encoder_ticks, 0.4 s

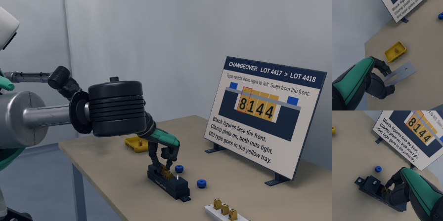R joints 114 50 -114 122 54 -65 83, 497 -127 53, 0 1 -100, 100 0 0, 4, tips 15 33 124, 16 59 126, 6 45 63, -10 42 56, -22 41 51. L joints 64 83 -57 141 55 -73 61, 419 235 86, 0 0 -100, -100 -1 0, 30, tips 15 -23 124, 24 -68 125, 7 -69 125, -10 -43 56, -22 -41 51. Torso joints 232. Base. Camera 11 -1055 511, 46 85 -27, 87 -48 -4
3341,2622,747,3436,2660,1309,2995,4,15,33,124,16,59,126,6,45,63,-10,42,56,-22,41,51,2774,2987,1398,3648,2671,1217,2747,30,15,-23,124,24,-68,125,7,-69,125,-10,-43,56,-22,-41,51,232,0,0,2048

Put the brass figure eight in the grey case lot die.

3326,2619,743,3432,2641,1316,3004,0,17,48,119,18,44,120,6,45,63,-11,43,56,-21,41,52,2774,2987,1398,3647,2672,1216,2747,16,19,-47,117,22,-54,120,6,-61,122,-11,-42,56,-21,-41,52,233,0,0,2048
